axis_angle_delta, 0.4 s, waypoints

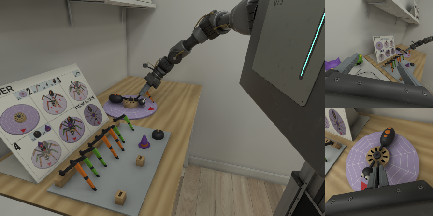R 491 -635 76, 59 29 -75, 44 -90 0, 5. L 545 293 306, 51 -85 -15, -86 -51 -4, 110. Base. Camera 316 361 485, 5 -90 -44, -100 -8 5

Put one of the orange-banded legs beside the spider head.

right position: 0.0 -0.1 -0.1; rotation: -0.29 0.22 -0.93 0.7; gripper: 2.0
left position: 0.0 0.1 0.0
base: 0.0 0.0 0.0
